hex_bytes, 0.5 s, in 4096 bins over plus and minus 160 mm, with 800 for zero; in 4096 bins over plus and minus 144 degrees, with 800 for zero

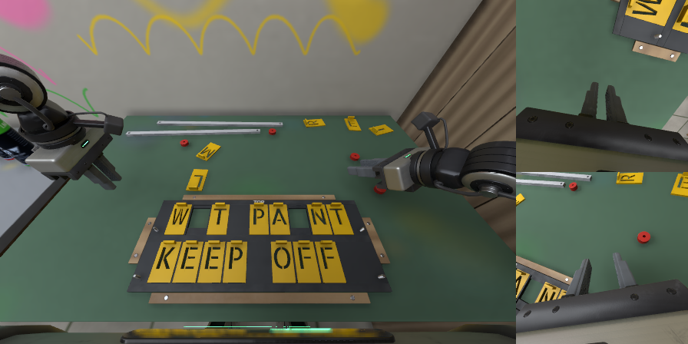R 254 320 287, -36 68 63, 87 0 50, 37. L -328 305 233, 0 100 0, 0 0 -100, 14. Base. Head 0 50. Camera 395, 0 76 65, 100 0 0

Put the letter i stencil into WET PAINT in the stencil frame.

A39E9EA816357A59F6A98800800800800800800DF5800800800800800
